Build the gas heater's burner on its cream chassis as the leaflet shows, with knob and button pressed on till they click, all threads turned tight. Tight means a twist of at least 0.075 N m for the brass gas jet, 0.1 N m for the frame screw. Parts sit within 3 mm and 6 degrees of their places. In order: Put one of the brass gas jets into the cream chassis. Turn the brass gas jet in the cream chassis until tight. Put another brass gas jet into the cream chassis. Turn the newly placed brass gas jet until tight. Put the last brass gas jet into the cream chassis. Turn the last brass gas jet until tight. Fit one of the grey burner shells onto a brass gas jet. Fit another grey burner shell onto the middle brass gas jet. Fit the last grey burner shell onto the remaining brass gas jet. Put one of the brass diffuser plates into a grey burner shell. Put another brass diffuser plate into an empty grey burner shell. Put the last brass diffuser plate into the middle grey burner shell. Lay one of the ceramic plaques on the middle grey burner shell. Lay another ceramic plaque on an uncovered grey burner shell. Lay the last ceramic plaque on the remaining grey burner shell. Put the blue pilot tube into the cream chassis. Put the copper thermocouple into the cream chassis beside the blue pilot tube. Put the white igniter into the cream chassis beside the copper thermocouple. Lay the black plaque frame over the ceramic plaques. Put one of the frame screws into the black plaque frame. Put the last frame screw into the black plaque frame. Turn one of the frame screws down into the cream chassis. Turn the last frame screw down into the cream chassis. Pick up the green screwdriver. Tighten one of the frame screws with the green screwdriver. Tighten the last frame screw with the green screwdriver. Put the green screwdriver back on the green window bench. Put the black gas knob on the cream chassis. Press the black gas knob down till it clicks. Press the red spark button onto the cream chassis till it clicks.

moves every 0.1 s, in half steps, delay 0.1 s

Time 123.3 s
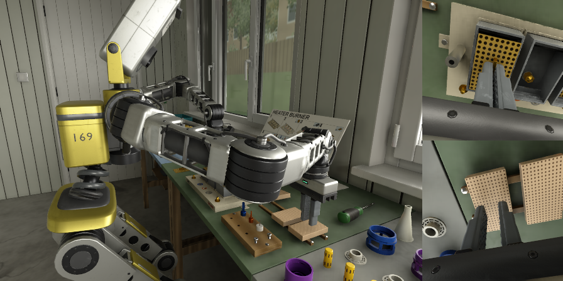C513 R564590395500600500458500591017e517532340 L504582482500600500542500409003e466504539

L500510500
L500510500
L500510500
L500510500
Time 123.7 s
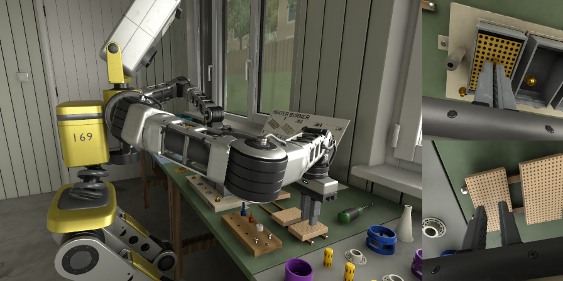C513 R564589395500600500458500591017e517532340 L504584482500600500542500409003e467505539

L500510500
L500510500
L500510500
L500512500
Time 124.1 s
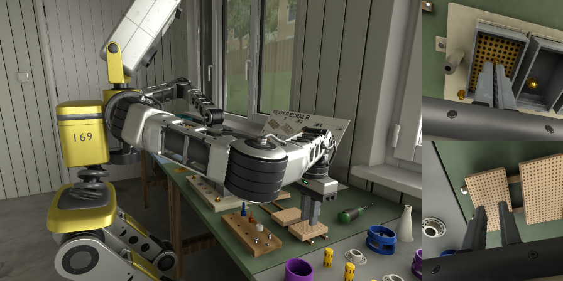C513 R564589395500600500458500591017e517532340 L504586482500600500542500409003e467506538

L500510500
hold
hold
L500502500500500500514
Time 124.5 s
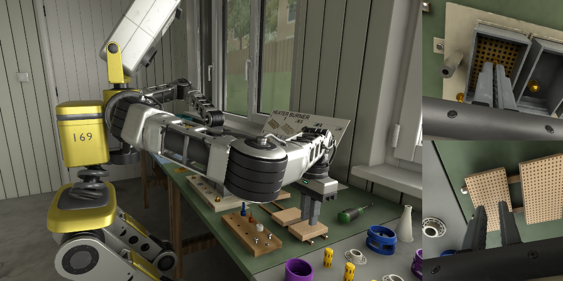C513 R564589395501600500458500591017e517532340 L504588482500600500542500409003e468507538

hold
hold
hold
L500488500
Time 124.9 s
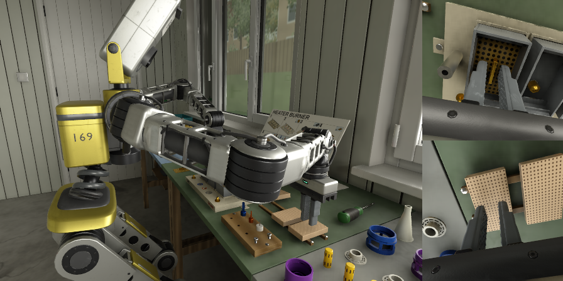C513 R564590395500600500458500591017e517532340 L504588482500600500542500409017e468507538

L500464500
L491444507
L472438528e457462529
L451450550e433468547
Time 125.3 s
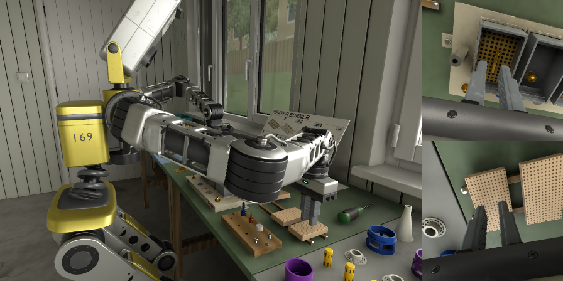C513 R564590395500600500458500591017e517532340 L502580483500600500542500409017e466504539

L433478569e415488560
L422504580e404508562
L421518583e394520558
L422526581e386528553
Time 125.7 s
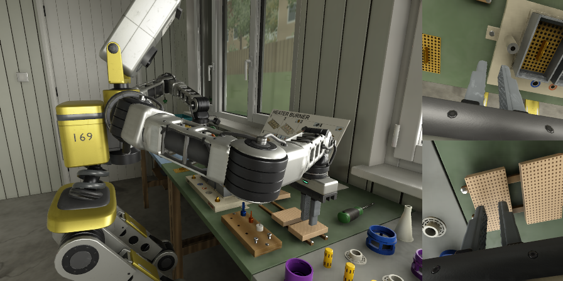C513 R564589395500600500458500591017e517532340 L488577498500600500542500409017e448501551

L422534580
L427540573
L438546562
L454546547
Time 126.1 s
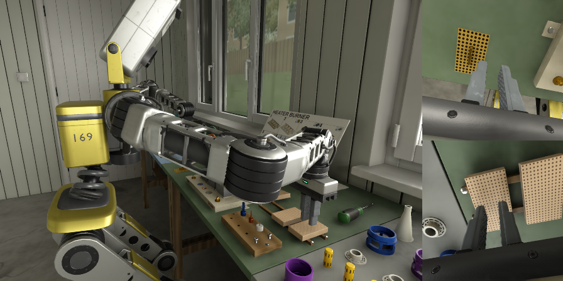C513 R564589395500600500458500591017e517532340 L472584514500600500542500409017e423509560

L474540529e458534503
L487530512
L497516503
hold
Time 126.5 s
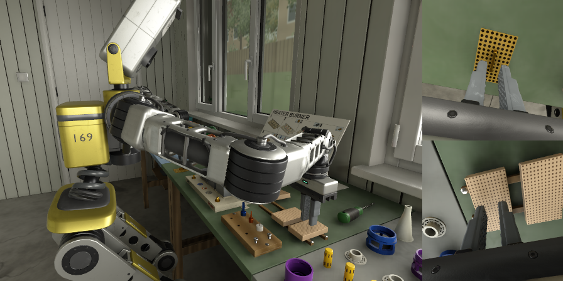C513 R564590395500600500458500591017e517532340 L466592519500600500542500409017e412516561

hold
hold
L500510500
L500522500
L502528501
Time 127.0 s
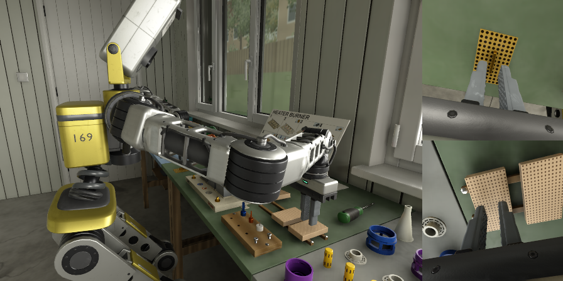C513 R564589395501600500458500591017e517532340 L467593519500600500542500409017e413516561

L502524501
L499516502
hold
L500500500
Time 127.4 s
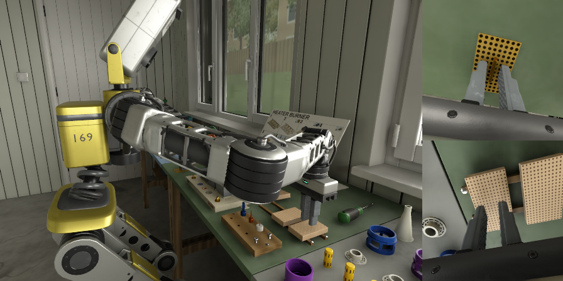C513 R564589395500600500458500591017e517532340 L467598519500600500542500409017e414517561

hold
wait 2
R500500500500500500540 L500500500498500499483
R500500500500500500540
R500500500500500500538 L500500500500500500500
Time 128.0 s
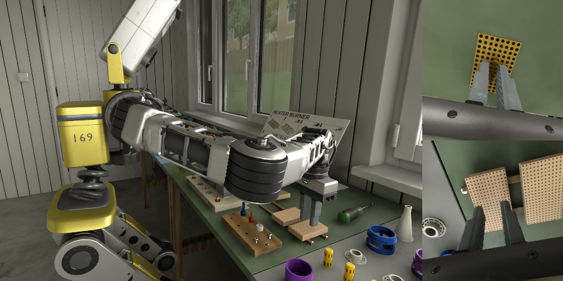C513 R564589395500600500458500591038e517532340 L467598519500600500542500409003e414517561

hold
R500506500 L503486497
R500514500 L507462492
R502522501 L520442476
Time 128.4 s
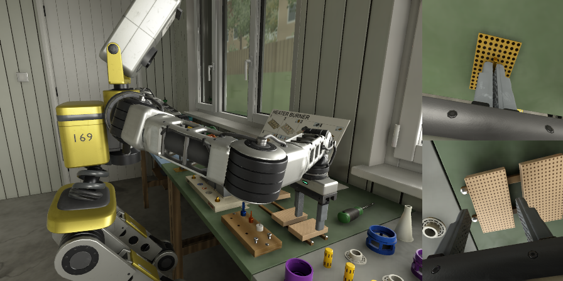C513 R564590395500600500458500591060e517532340 L467595519500600500542500409003e414517561

R502524501 L540434451
R500520500 L556440432
L564450422
L566462416
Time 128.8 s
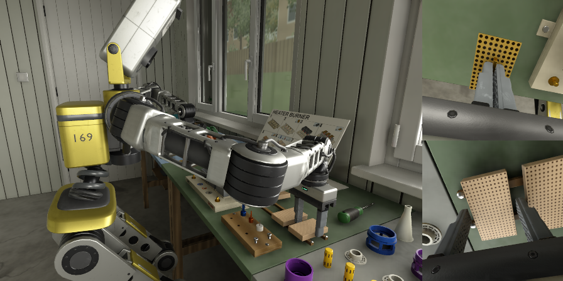C513 R565595395500600500458500591060e517534341 L477583508500600500542500409003e426511560

R500500500 L570470413
L572478412e613476440
L573482410e605478433
L573488410e597488426
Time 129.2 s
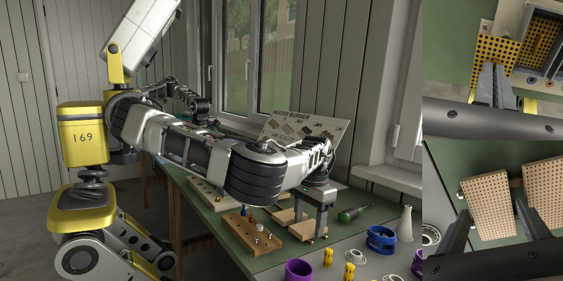C513 R565595395501600500458500591060e517534341 L492577489500600500542500409003e451505550

L571496409e587498424
L566506416e574504425
L560516427
L543526448
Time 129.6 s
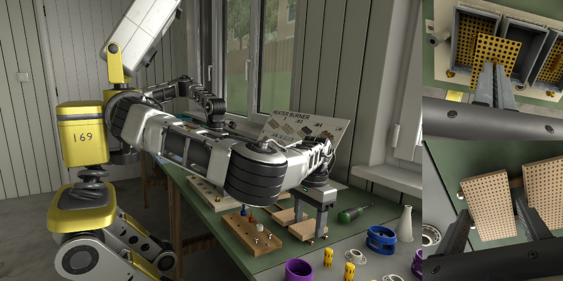C513 R565595395500600500458500591060e517534341 L506576471499600500542500409003e471504534

L523532474
L507526492
L503514499
hold
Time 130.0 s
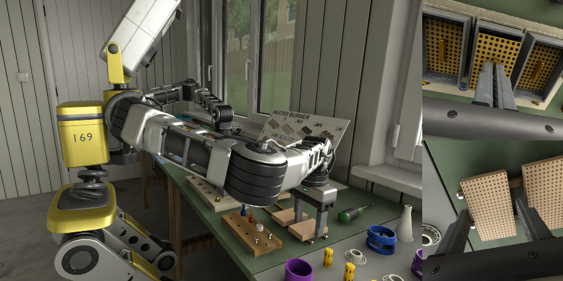C513 R565595395500600500458500591060e517534341 L511582465500600500542500409003e477508526

L499500502
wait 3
L499500502
L499504502
L499506502
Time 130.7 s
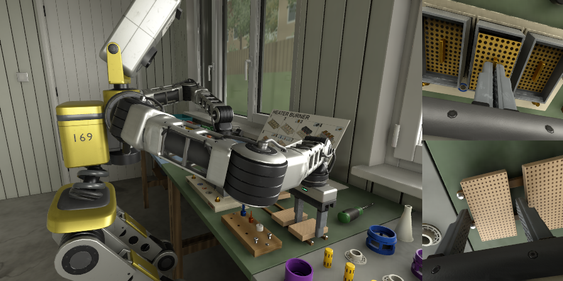C513 R565595395500600500458500591060e517534341 L511582466500600500542500409003e477508527

L500510500
L500510500
L500510500
L500510500
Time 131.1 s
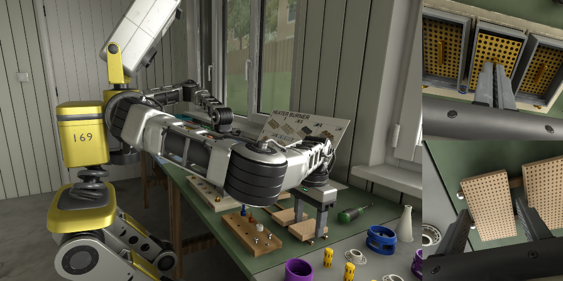C513 R565595395500600500458500591060e517534341 L511584466500600500542500409003e477509527

L500512500
L500510500
L500510500
L500510500
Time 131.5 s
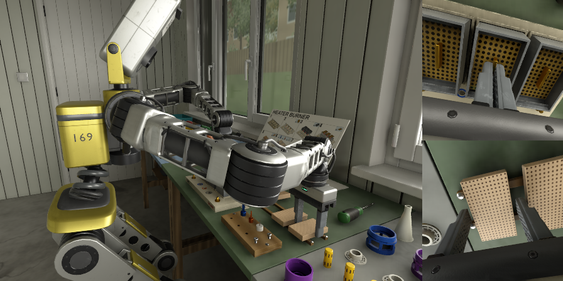C513 R565595395500600500458500591060e517534341 L511586466500600500542500409003e478510526

L500510500
L500506500
hold
hold
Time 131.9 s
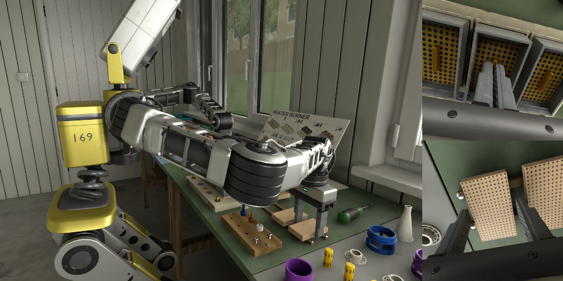C513 R565595395500600500458500591060e517534341 L511588466500600500542500409003e478511526

R500500500499500502488 L498500499500500500514
hold
hold
R500500500501500498496
R499484502 L500484500
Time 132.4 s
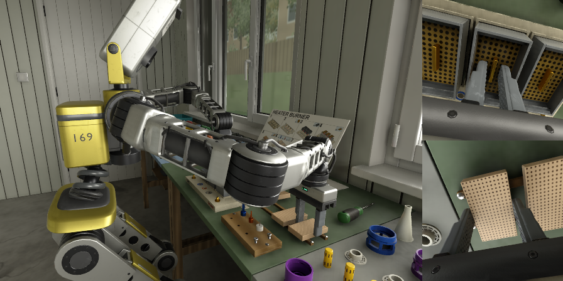C513 R565595395500600500458500591051e518534341 L511588466500600500542500409017e478511526

R497458503500500500495 L500454500
R483442523 L502440518500522500500
R458442555 L503452548499558502500
R441452582e522490528 L504472574499582504500
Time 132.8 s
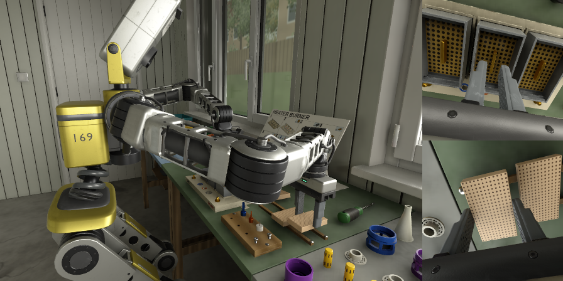C513 R563587397500600500458500591051e518532341 L511580467500600500537500407017e476508528

R433466592 L504486585500592504500
R429476595 L503492587500594504500
R429482595 L505496588502596505500
R429484595 L504500589503596503500
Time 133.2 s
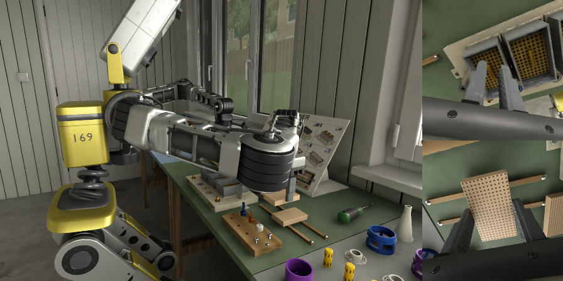C513 R549579416500600500458500591051e523531349 L511576484497600500474500403017e468508538

R429488595 L504502591503596503500e461502534
R429490597 L504502589503594503500e463500531
R429492597 L506502590506594502500e463504529
R429496595 L506506590506596502500e461506528
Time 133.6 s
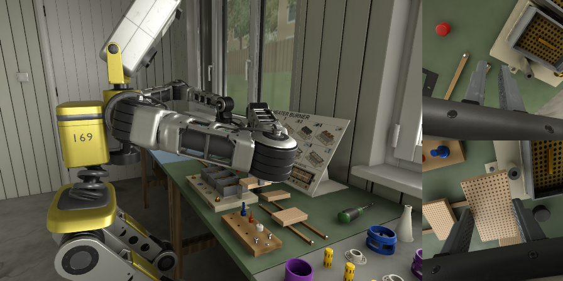C513 R534577436500600500458500591051e530533365 L512576503496600505418500442017e459509546

R428500594 L506508590504596501500
R431504591e505502600 L509506589504596500500
R438508583 L507508588505596498500
R454514564 L508510586505594498500
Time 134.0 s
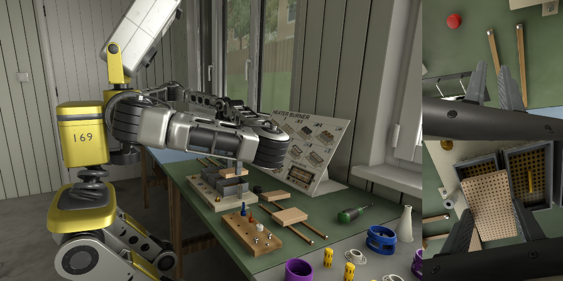C513 R518576456500600500458501591051e532535387 L514578523501600509400500508017e451511552

R470522540 L508514585505594498500
R484520520 L508516580505592498500
L506520573503584497500e465510514
L506522556503568497500e475508510
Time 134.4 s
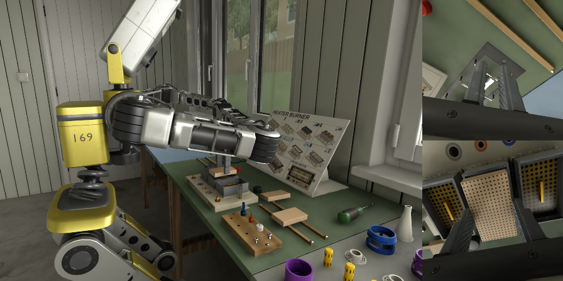C513 R511580466500600500458500591051e530537397 L515581543510599508434500575017e440515557

R503500499500502500500 L502526533503546497500
L501522515501526498500
R500500500
hold
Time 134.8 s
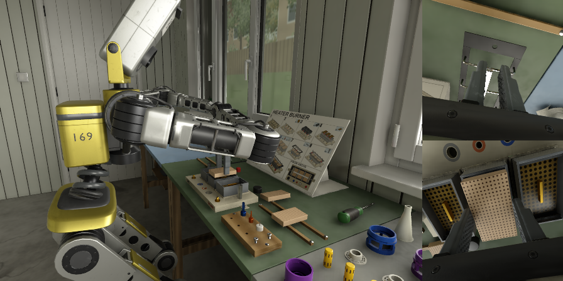C513 R511581466500600500459500591051e530537397 L515586549514599506459501591017e438517558

hold
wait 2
L501500498
hold
hold
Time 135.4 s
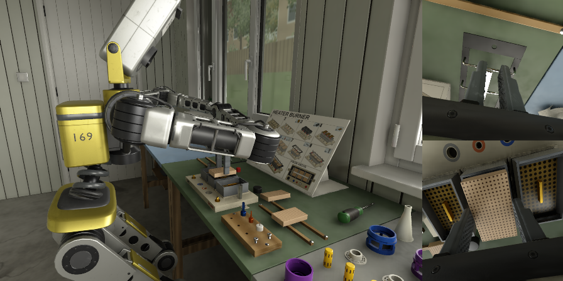C513 R511580466500600500458500591051e530536397 L516586549514599506458501591017e438516558

hold
R500500500497498497500
R503502499493498491500e501484513
R504504500493498491500e502476516
R502506501
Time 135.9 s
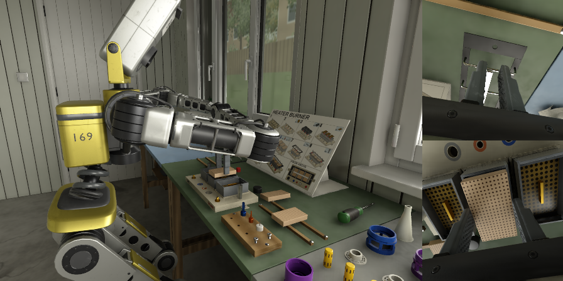C513 R511581466504600497458505590051e531534399 L516586549514599506458501591017e438517558

R498506499e501490503
R496504500500500500500
R497502501
R497504501503500503500 L500500500
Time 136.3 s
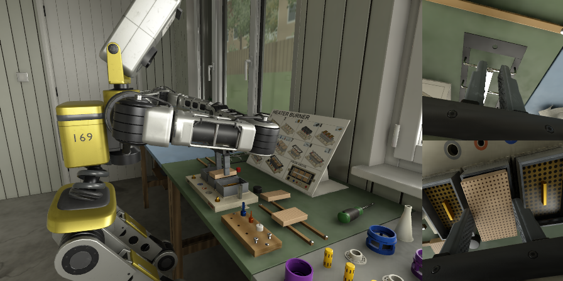C513 R511582466505600496457506590051e531533400 L516585549514599506458501591017e438517558

R500506500504500506500
R501508498505500508500
R503508499505500508500
hold
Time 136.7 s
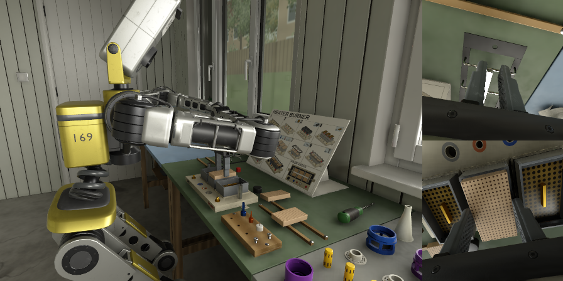C513 R511583466501600498457502590051e531534398 L516585549514599506458501591017e438517558

hold
R500502500
hold
R500502500500500500510
R500502500500500500509
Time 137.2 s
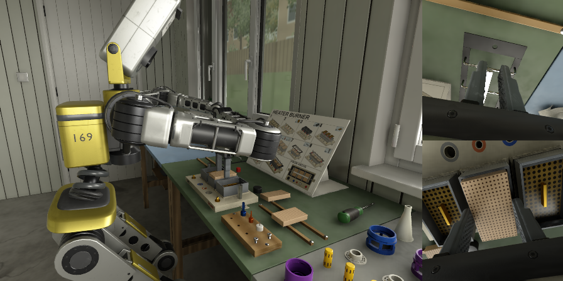C513 R511584466500600500457500590051e531535397 L516585549514599506458501591017e438517558

hold
hold
R500496500
R501474498
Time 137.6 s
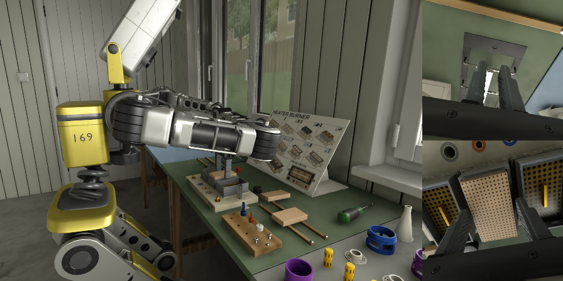C513 R511584466500600500457500590060e531535397 L516585549514599506458501591017e438517558

R507450492
R531454463
R558472432
R572490412
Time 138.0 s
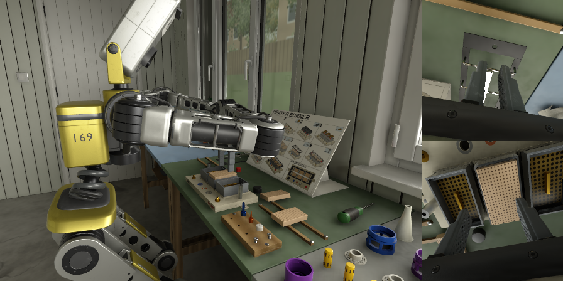C513 R515576461500600500457500590060e532531393 L516585549514599506458501591017e438517558

R573500410
R573508410e490492404
R575512411
R573514410
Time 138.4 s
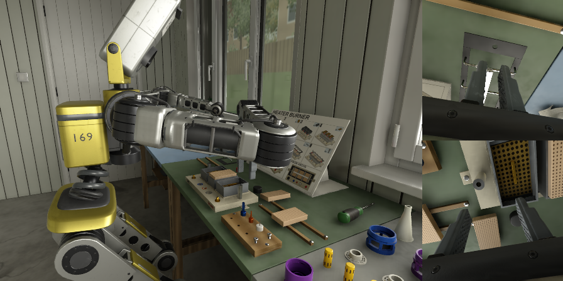C513 R532576442500600500457500590060e532530372 L516585549514599506458501591017e438517558

R572518412
R572524412
R571528414
R563532424
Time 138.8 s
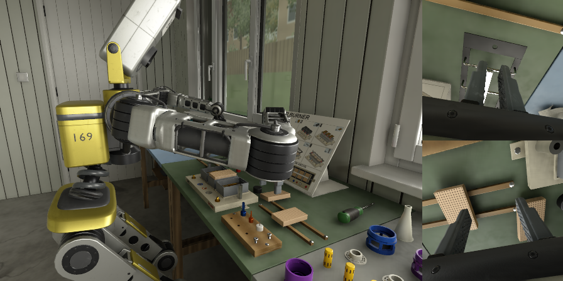C513 R547580423499600500457500590060e527530356 L516585549514599506458501591017e438516558

R551536438
R532536461
R516532480
R507520494
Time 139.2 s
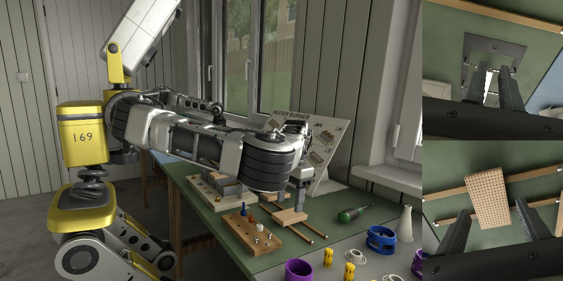C513 R557588411499600500457500590060e523532348 L516585549514599506458501591017e438516558

hold
hold
hold
R500510500
R500520500501502498500
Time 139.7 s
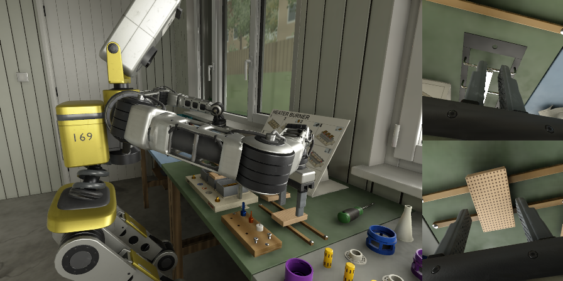C513 R557589411500600500457500590060e523532348 L516585549514599506458501591017e438516558

R500526500
R499522502
R499514502e502496501
Re502494501
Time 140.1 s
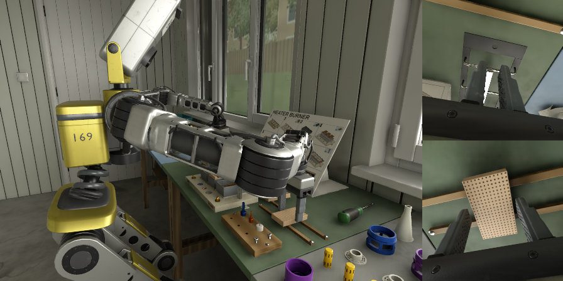C513 R557594411500600500458500591060e522534348 L516585549514599506458501591017e438516558

hold
hold
R500500500500500500488
hold
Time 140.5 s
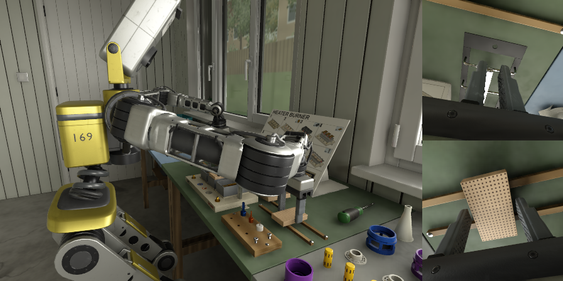C513 R557595411501600500458500591060e522533348 L516585549514599506458501591017e438516558

hold
hold
R497496501500500500495
R490474509
R479450522
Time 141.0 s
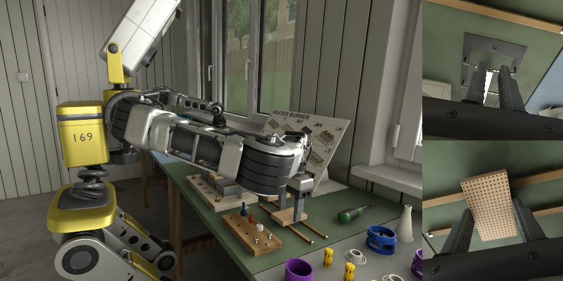C513 R557594411500600500458500591051e522533348 L516585549514599506458501591017e438516558

R456440547
R435444569
R422454581
R417464584
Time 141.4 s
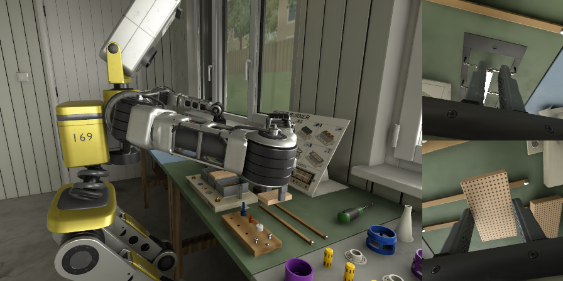C513 R546582423501600500458500591051e525531352 L516585549514599506458501591017e438516558

R416476586e527494568
R415482587
R420492581
R431502570
